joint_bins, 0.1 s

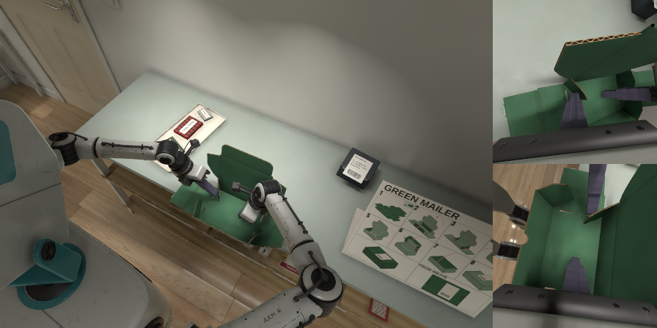R joints 76 33 -96 82 94 -61 -49, 500 -93 818, -2 33 -94, 100 8 1, 0. L joints 65 35 -82 95 72 -57 64, 509 39 846, 20 -43 -88, 3 -89 45, 0. Torso joints 388. Base. Camera 131 -315 1776, 49 28 -83, 51 -86 2

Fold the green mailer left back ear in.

128 128 128 128 128 128 128 0 134 111 125 112 129 115 130 1 128 128 128 128
